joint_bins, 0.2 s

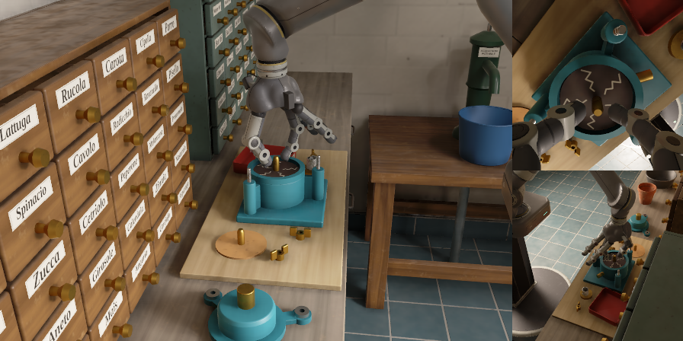R joints -32 37 -49 94 6 76 88, 621 -46 970, -3 -3 -100, -70 -71 4, 25, tips 0 -25 176, 30 125 157, 0 22 178, -30 124 157. Torso joints 707. Camera 394 1028 1453, 22 -88 -43, -97 -24 -2

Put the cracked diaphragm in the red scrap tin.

129 129 129 128 130 126 128 27 128 129 128 128 128 128 128 126 128 128 128 128 128
